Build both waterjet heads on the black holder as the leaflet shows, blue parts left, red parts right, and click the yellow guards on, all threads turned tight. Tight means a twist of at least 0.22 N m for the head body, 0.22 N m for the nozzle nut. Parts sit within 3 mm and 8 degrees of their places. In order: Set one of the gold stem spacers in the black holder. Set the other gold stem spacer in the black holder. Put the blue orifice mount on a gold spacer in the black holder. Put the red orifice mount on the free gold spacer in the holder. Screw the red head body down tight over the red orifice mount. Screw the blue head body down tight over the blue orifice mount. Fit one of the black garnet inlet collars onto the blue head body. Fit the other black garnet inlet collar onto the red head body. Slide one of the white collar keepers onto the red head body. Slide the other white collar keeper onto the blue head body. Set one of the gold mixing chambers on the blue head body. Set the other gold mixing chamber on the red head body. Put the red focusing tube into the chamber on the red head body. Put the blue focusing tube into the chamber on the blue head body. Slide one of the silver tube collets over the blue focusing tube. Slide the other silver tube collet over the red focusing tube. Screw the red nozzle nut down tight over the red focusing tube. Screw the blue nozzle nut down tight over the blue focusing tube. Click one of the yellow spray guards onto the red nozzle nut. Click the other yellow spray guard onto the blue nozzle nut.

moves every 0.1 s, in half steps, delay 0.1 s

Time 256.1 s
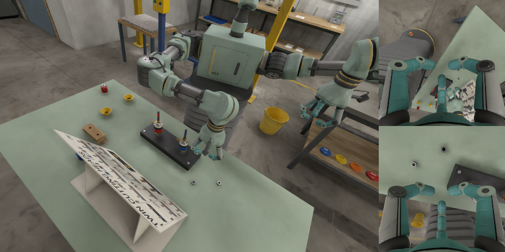C545 R535641351500600501437499578031t500477633i520511633m480512633e477582392 L620593364500600500540500408029t500522633i519489632m480489632e680553395

R574576442
R569580447
R549580462
R527572478
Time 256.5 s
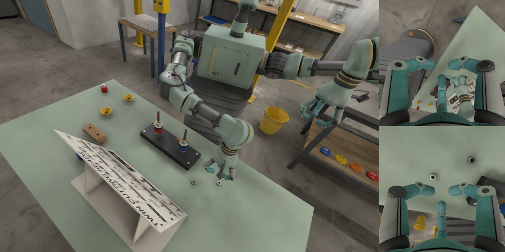C545 R547653342500600501437499578031t500477633i520511633m480512633e496591388 L620593364500600500540500408029t500522633i519489632m480489632e680553395

R509546493
hold
hold
hold
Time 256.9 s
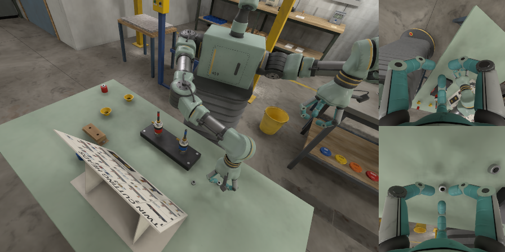C545 R552666337500600500437500578031t500477633i520511633m480512633e504597388 L620593364500600500540500408029t500522633i519489632m480489632e680553395

hold
hold
hold
R496514503
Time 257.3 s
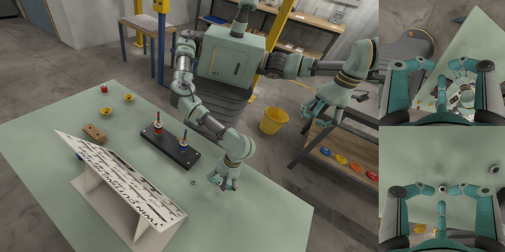C545 R552665337500600500437500578031t500477633i520511633m480512633e503597388 L620593364500600500540500408029t500522633i519489632m480489632e680553395

R496530503
R496538503
R499532504
R499518504
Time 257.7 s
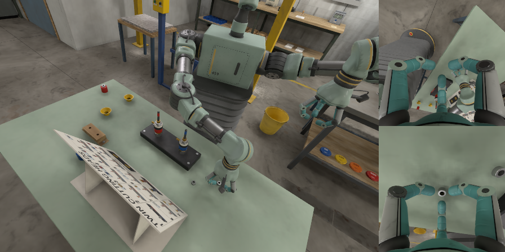C545 R552670337500600500437500578031t500477633i520511633m480512633e504600388 L620593364500600500540500408029t500522633i519489632m480489632e680553395

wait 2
Ri501501500
hold
Rt500505500i497498500m503498500
Rm504498500
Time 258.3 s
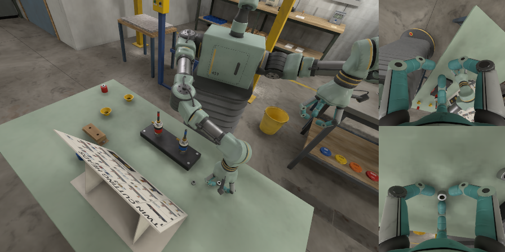C545 R552672337500600500437500578031t500477632i520511632m480512632e504601388 L620593364500600500540500408029t500522633i519489632m480489632e680553395

hold
Rt500503501i496498501m504498501
Rt500503501i496498501m504498501
Rm504498501
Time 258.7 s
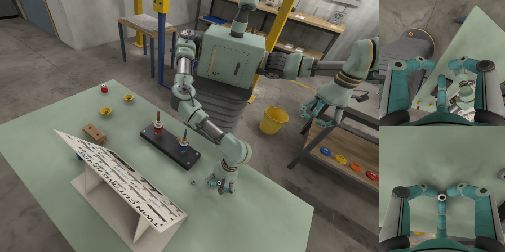C545 R552672337500600500437500578022t500482632i517509632m484510632e504601388 L620593364500600500540500408029t500522633i519489632m480489632e680553395

Rt500504500i496498500m504497500
Rt500504500i496498500m504497500
Rt500500499i499500499m501499499
Rt500501498i496498497m504498497
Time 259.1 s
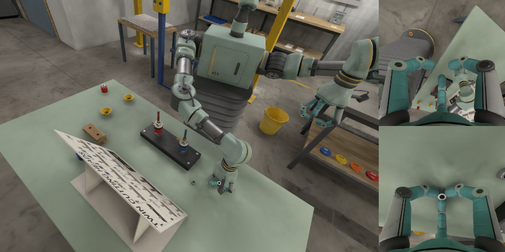C545 R552672337500600500437500578014t500485633i513508633m487507633e504601388 L620593364500600500540500408029t500522633i519489632m480489632e680553395

R498498502t500504496i493496494m507496494
R498480502t500506496i491495494m509495494
R499460504
R499444504t500505497i492495495
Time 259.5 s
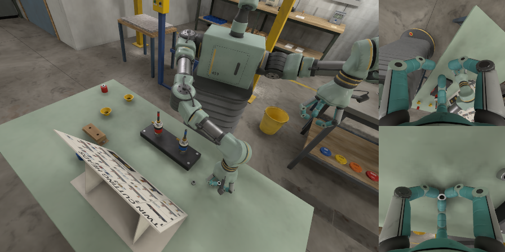C545 R552672337500600500437500578014t500485632i513507632m488507632e504601388 L620593364500600500540500408029t500522633i519489632m480489632e680553395

R499444504
R499462504
R498480502
hold
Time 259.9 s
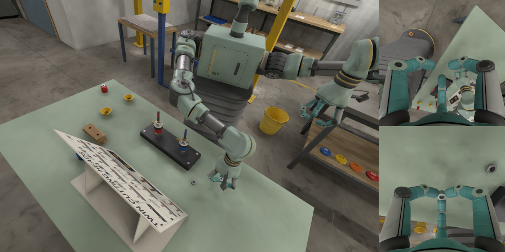C545 R552663337500600500437500578014t500485632i513507632m488507632e503595387 L620593364500600500540500408029t500522633i519489632m480489632e680553395

R498496502
hold
hold
hold
R480478517e474498502
